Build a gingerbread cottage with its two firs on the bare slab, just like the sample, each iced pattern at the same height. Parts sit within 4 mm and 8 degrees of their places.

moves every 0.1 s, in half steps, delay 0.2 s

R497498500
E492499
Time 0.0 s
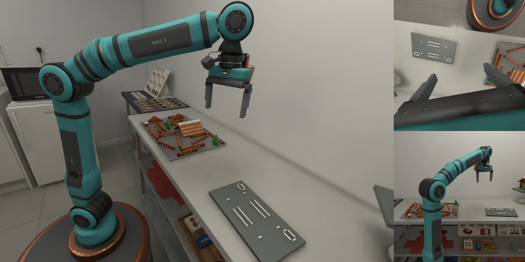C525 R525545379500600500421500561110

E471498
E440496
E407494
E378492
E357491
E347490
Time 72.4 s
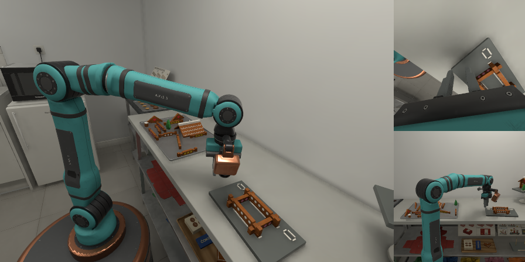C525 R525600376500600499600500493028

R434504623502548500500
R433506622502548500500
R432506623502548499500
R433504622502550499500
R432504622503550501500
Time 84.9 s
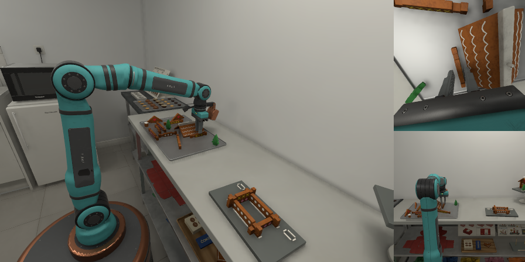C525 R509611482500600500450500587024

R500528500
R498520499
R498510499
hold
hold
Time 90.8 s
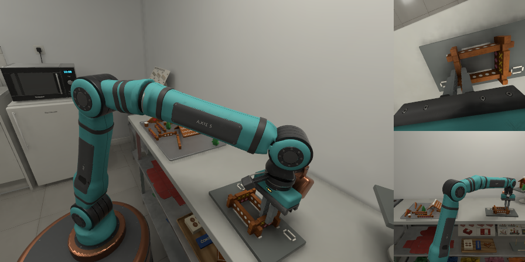C525 R556608337499600501454499589011

R498500499499500502513
hold
hold
hold
R496492500
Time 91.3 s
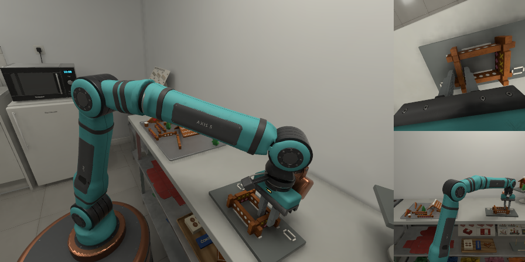C525 R556609336499600500454499589024

R494466503501502498500
R487438511499506497500
R466430541499518497500
R442440571499530497504
R421462597501536498500
R412480608500536500500
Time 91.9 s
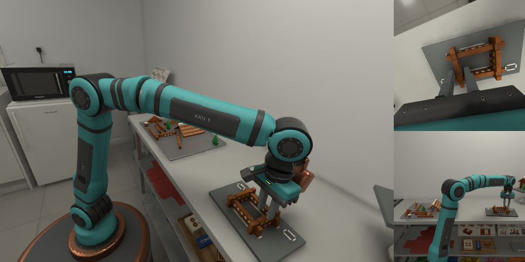C525 R554602338500600500457500590024

R408494612500534500500
R406500614500532500500
R404500615502532500500
R404500614502532500500
R406502613502532500500
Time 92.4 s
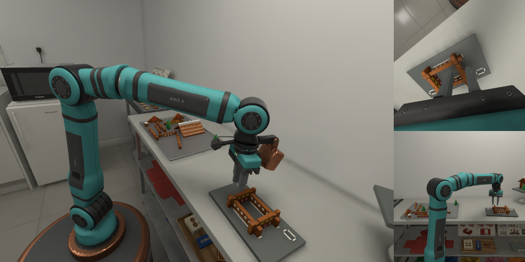C525 R537598360500600499481501598028

R408502615502532500500
R408502615502532500500
R407502615500532500500
R406504614500532500500
R405504614502532500500
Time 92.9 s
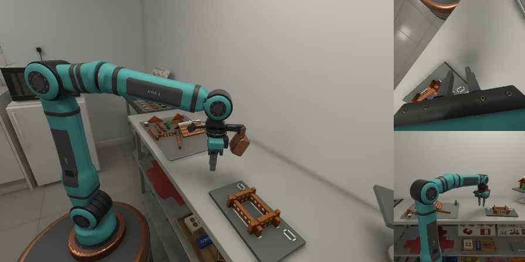C525 R519598384500600500504500600028

R406504613502532500500
R405504615502532500500
R405504616502532500500
R405504615502532499500
R407502615503532501500
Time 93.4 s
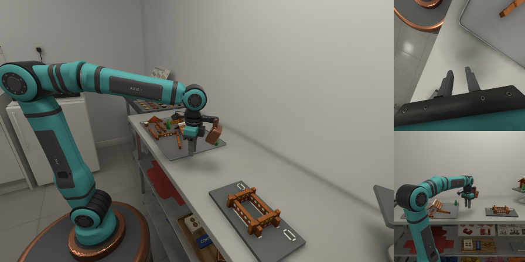C525 R500600407501600499527500596028

R407504615503532501500
R408504614503532501500
R407504615503530501500
R408504614501530502500
R408504614501532502500
